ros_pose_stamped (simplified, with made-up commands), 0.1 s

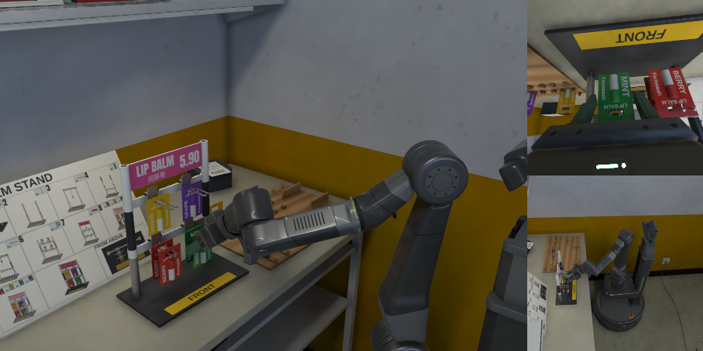R 515 155 99, 73 -5 -68, 7 100 0, 69. Base. Camera -225 885 708, 56 -73 -38, -79 -61 1
pose: {position: {x: 0.5151, y: 0.1548, z: 0.0989}, orientation: {x: 0.031, y: 0.915, z: -0.013, w: 0.402}}
gripper: {position: 0.0686}
base: {forward: 0.0000, left: 0.0000, turn_left: 0.000}

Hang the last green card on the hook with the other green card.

pose: {position: {x: 0.5128, y: 0.1549, z: 0.1012}, orientation: {x: 0.031, y: 0.915, z: -0.013, w: 0.402}}
base: {forward: 0.0000, left: 0.0001, turn_left: 0.000}
